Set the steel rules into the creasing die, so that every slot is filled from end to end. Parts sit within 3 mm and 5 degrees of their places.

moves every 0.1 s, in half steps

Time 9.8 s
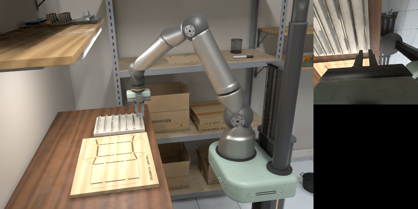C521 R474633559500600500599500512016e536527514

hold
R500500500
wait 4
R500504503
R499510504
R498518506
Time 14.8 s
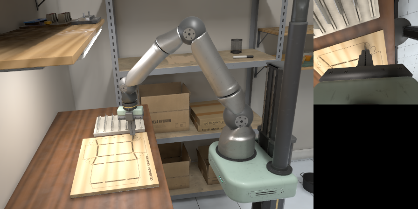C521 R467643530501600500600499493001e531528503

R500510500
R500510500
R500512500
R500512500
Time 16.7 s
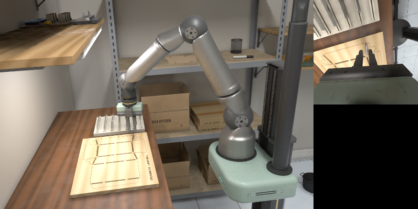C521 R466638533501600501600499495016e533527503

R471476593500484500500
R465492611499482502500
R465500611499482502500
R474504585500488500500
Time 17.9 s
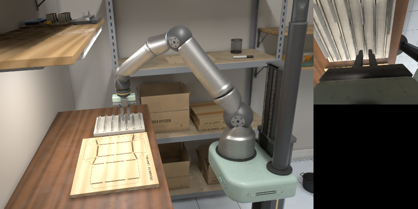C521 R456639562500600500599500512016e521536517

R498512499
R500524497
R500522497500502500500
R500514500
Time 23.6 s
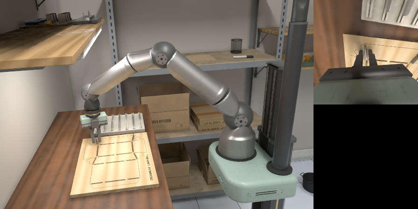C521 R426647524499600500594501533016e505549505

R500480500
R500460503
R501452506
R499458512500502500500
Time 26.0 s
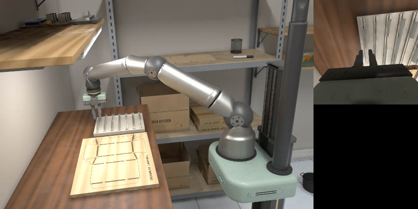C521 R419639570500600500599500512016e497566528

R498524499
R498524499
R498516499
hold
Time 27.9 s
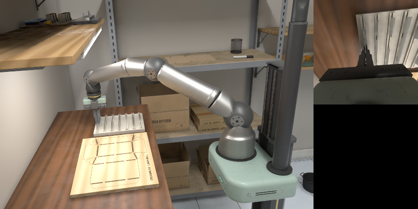C521 R418642570501600500599499512002e497567528

R500466497500498503500
R503468492500492500500
R511474481500482500500
R518482469500472500500
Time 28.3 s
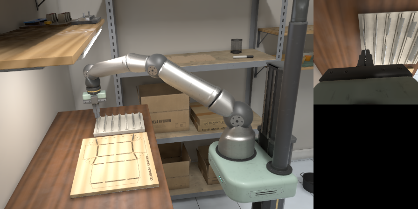C521 R420636568500600500598500519002e499563527

R526490455500460500500
R530498445500450500500
R534500441500446500500
R534498441501446498500
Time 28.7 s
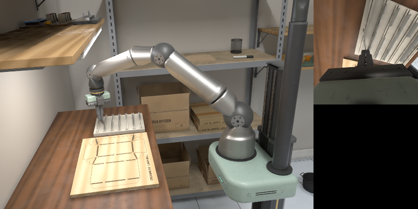C521 R426635556499600500585501552002e506551521

R534498441501446498500
R535500439498446499500
R534500441498446499500
R534500441500446500500
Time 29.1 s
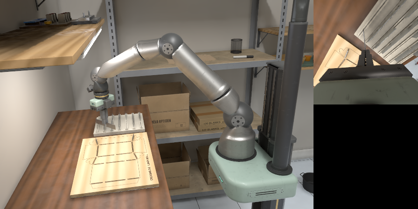C521 R434635543500600500557500582002e513542516

R532498439500444500500
R534498441500446500500
R534500441500446500500
R533500442498446499500
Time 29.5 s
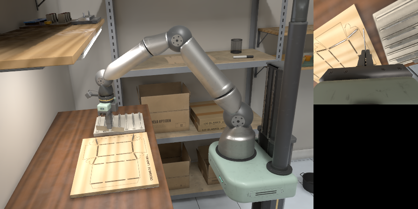C521 R442634530499600500517500599002e521535513

R528506451500454497500
R523516462500466500500
R515524473500478500500
R508526486500486500500
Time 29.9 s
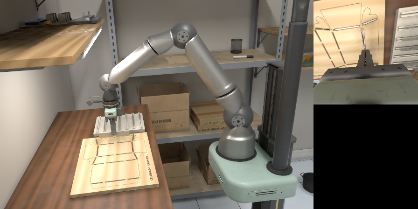C521 R447638521500600500489500599002e524533511

R503522492
R501514498
R500510500
R500508500
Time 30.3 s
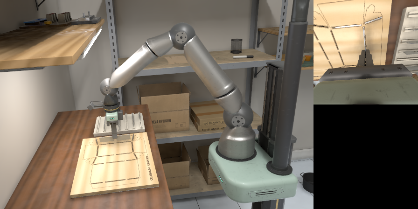C521 R447641520500600500486500599002e523533511

R500506500
R500504500
R500504500
hold
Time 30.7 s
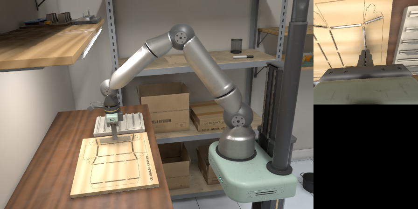C521 R448643520500600500487500599002e522534511

hold
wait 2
R498500499
R496502499501500498500
R497504500
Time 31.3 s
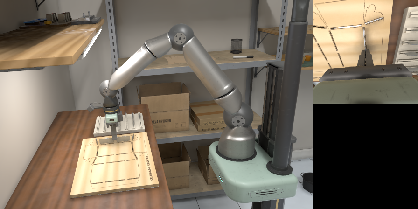C521 R447643520501600501487500599002e522534511

R500504500
R500506500
R500510500
R500510500
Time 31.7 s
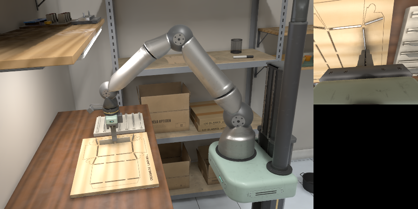C521 R447645520501600501486499599002e521535511

R500510500
R500510500
R500512500
R500508500
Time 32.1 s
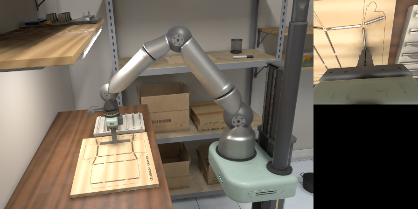C521 R447647520500600501486499599002e520536512

hold
hold
R500500500500500500514
hold
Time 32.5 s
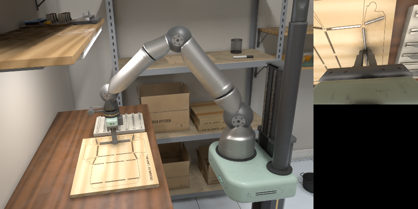C521 R447647520500600501486499599016e520536512

hold
hold
hold
hold
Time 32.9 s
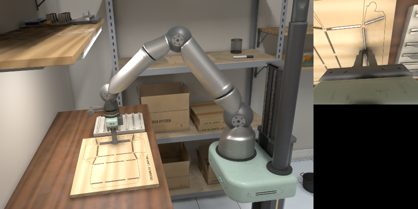C521 R447647520500600501486499599016e520536512

R500480500
R500460500
R499454502500502500500
R498458506500508500500
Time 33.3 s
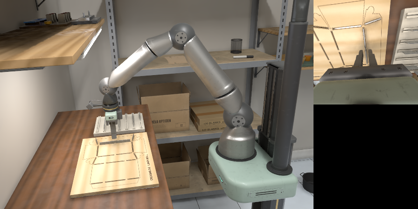C521 R447639521500600501488499599016e523533511

R498466516500518500500
R495476526500528500500
R493490537500540500500
R490498544500550500500
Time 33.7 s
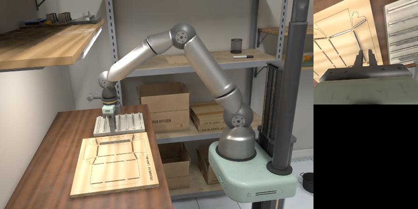C521 R445635527500600501513499599016e524533511

R489500549500554500500
R489500552500554500500
R489500552500556500500
R488500550500556500500
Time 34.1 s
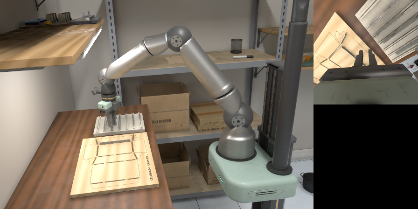C521 R443635539501600500554500584016e520536513

R489502549500554500500
R490500550502554501500
R490500550502554501500
R489500549500554500500
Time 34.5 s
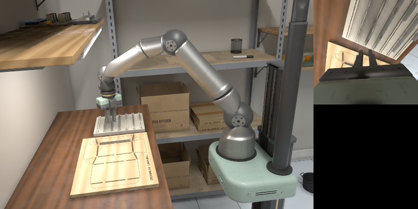C521 R440635550500600500583500555016e516539515

R488500550499554502500
R490500550499552502500
R492502541500546500500
R493504532500536500500
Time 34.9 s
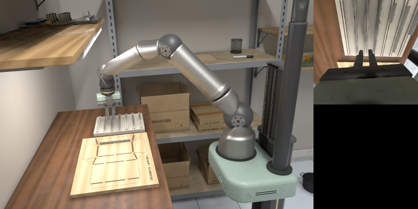C521 R438635559500600500598500521016e512544518

R496504522502522501500
R497504515502514501500
R498510503
R500514500
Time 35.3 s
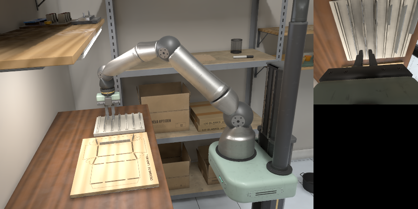C521 R437637562500600500599500511016e510546519

R500514500
R500510500
R500506500
hold
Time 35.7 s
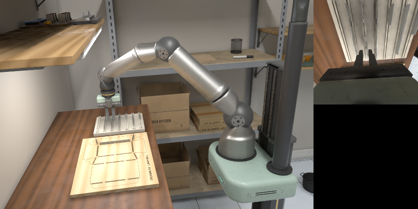C521 R437639562500600500599500512016e510546519

hold
hold
R502512501
R503524502
R500524503
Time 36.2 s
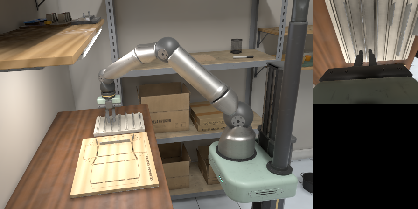C521 R438641562500600500599500512016e509547519

R500514500
R500508500
hold
hold
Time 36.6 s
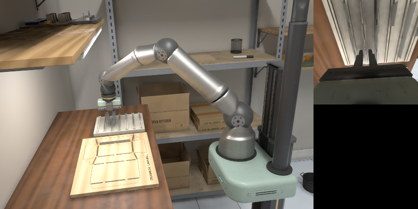C521 R438643562500600500599500512016e508548520

R500500500500500500484
hold
hold
hold
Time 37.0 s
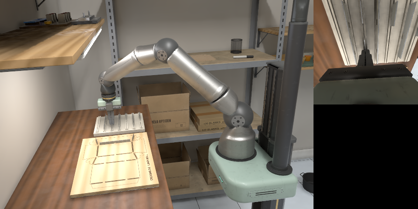C521 R438643562500600500599500512001e508548520

hold
hold
R500484500
R501470498
R504466495
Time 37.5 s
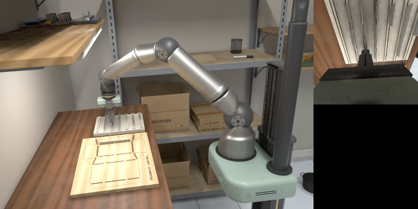C521 R438640562500600500599500512001e509546519

R506468489
R513474475
R525484456
R535492436
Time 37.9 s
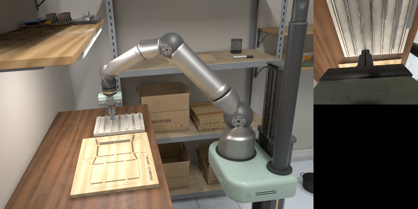C521 R441635557500600500599500512001e514541515

R543496422e545458466
R547498416
R549500414498498499500
R547500413
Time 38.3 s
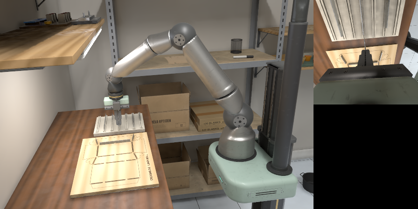C521 R451634538499600500599501512001e524532507

R546500414
R547500416501498498500
R546500417
R539506430
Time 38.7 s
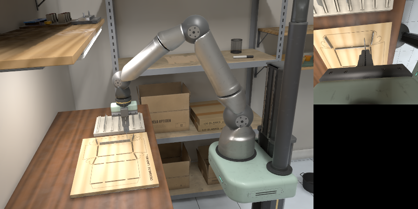C521 R462635520500600501599500513001e535526500

R530514445
R520524463
R512528477
R504522491
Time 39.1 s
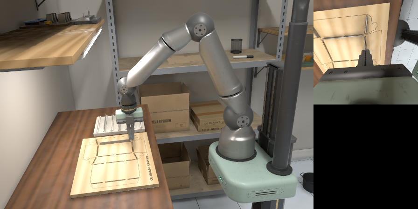C521 R467639511500600500599500513001e537525498

R501516498
R500510500
R500508500
R500506500
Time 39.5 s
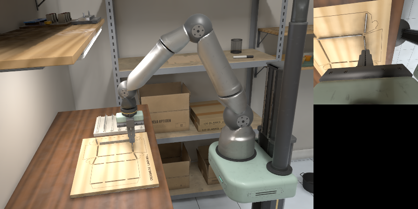C521 R467642510500600500599500513001e536525497

hold
R500502500
hold
hold
